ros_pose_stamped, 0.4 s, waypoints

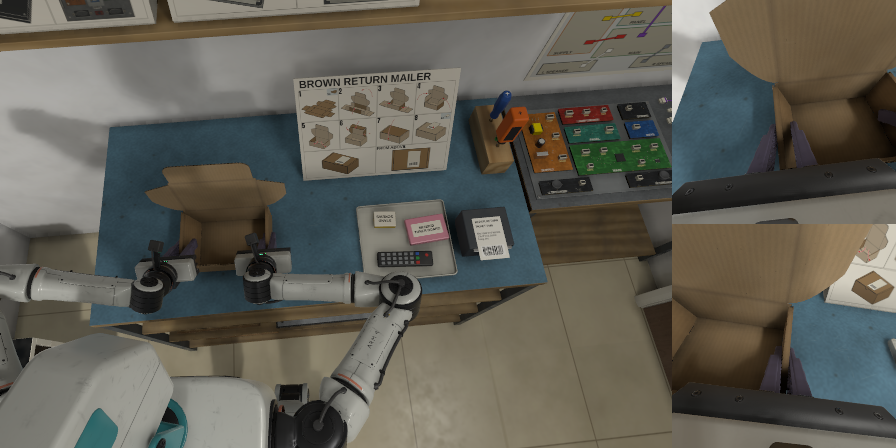R 506 -106 31, 67 2 -74, 4 -100 1, 9. L 487 108 50, 67 -2 -74, 3 -100 6, 24. Base. Camera 122 -264 1141, 35 -2 -94, -3 -100 1
right_pose: {position: {x: 0.5065, y: -0.1055, z: 0.0308}, orientation: {x: -0.932, y: -0.020, z: -0.362, w: 0.005}}
right_gripper: {position: 0.0093}
left_pose: {position: {x: 0.4866, y: 0.1078, z: 0.0503}, orientation: {x: 0.934, y: 0.026, z: 0.357, w: 0.023}}
left_gripper: {position: 0.0244}
base: {forward: 0.0000, left: 0.0000, turn_left: 0.000}

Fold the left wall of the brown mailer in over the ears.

right_pose: {position: {x: 0.5065, y: -0.1054, z: 0.0297}, orientation: {x: -0.932, y: -0.019, z: -0.362, w: 0.004}}
right_gripper: {position: 0.0069}
left_pose: {position: {x: 0.4877, y: 0.1095, z: 0.0403}, orientation: {x: 0.930, y: 0.015, z: 0.367, w: -0.004}}
left_gripper: {position: 0.0211}
base: {forward: -0.0001, left: -0.0001, turn_left: 0.000}
